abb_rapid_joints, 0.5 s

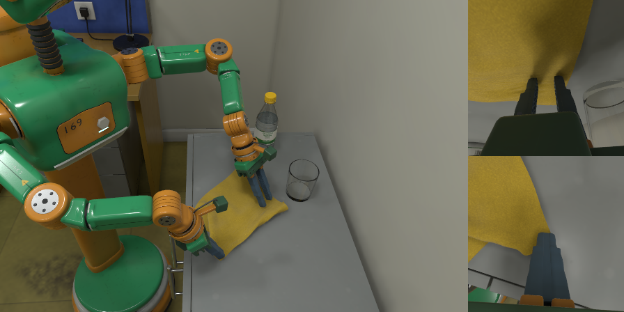R joints 73 2 -75 53 -107 64 -11, 483 57 17, 24 38 -89, 86 -52 1, 0. L joints 99 59 -120 101 64 -49 -121, 465 260 16, 49 3 -87, -6 100 0, 20. Torso joints 726. Camera 760 -264 738, -45 57 -69, 76 65 5
T_ROB_R: MoveAbsJ [73.1,2.2,-75.2,53.2,-107.1,64.3,-11.4], vmax, fine, tool0;
T_ROB_R: g_MoveTo 0.0;
T_ROB_L: MoveAbsJ [98.7,58.8,-119.7,100.9,63.7,-48.8,-121.0], vmax, fine, tool0;
T_ROB_L: g_MoveTo 20.2;
Set_torso [725.7];

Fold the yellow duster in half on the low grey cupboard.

T_ROB_R: MoveAbsJ [74.1,1.3,-76.9,53.1,-111.6,65.0,2.0], vmax, fine, tool0;
T_ROB_L: MoveAbsJ [95.0,52.1,-119.7,85.8,70.9,-35.5,-137.7], vmax, fine, tool0;
